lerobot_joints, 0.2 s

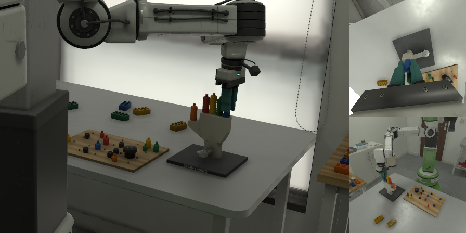R joints 72 92 -104 95 91 -76 -40, 814 -312 181, 0 0 -100, -89 46 0, 20. Torso joints 421. Base. Camera -857 -366 651, 95 12 -29, 15 -99 6
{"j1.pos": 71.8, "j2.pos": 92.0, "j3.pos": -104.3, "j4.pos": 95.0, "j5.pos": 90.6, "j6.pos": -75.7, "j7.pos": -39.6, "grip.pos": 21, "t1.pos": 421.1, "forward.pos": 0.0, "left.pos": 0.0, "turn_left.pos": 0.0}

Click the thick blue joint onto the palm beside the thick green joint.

{"j1.pos": 71.4, "j2.pos": 91.5, "j3.pos": -105.8, "j4.pos": 94.4, "j5.pos": 90.4, "j6.pos": -74.1, "j7.pos": -39.1, "grip.pos": 0, "t1.pos": 415.8, "forward.pos": 0.1, "left.pos": 0.0, "turn_left.pos": 0.0}
